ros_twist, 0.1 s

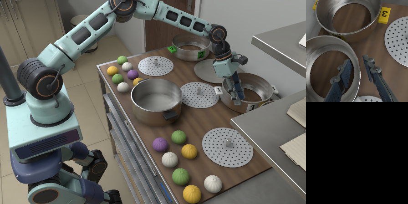R 724 -181 94, 25 -43 -87, -86 -51 1, 34. Base. Camera 71 -755 789, 32 68 -67, 90 -43 -1

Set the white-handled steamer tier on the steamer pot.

twist: {linear: {x: 0.001, y: -0.003, z: -0.079}, angular: {x: 0.00, y: 0.00, z: 0.00}}
gripper: {position: 0.034}
cmd_vel: {linear: {x: 0.000, y: 0.000}, angular: {z: 0.00}}
